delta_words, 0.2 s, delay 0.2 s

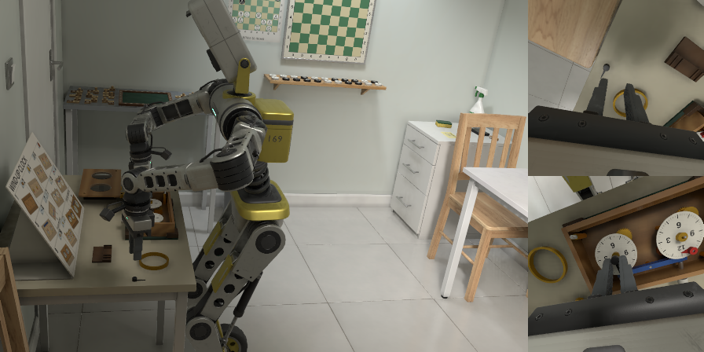R -300 780 1714, 20 98 3, 13 0 -99, 12. L -262 779 1325, 0 100 1, -47 -1 88, 27. Base. Camera 854, 4 37 93, 99 -11 0

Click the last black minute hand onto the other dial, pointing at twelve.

R left 1 near 1 tipaway 0 close 12 L right 2 down 39 near 21 cw 8 B500500500
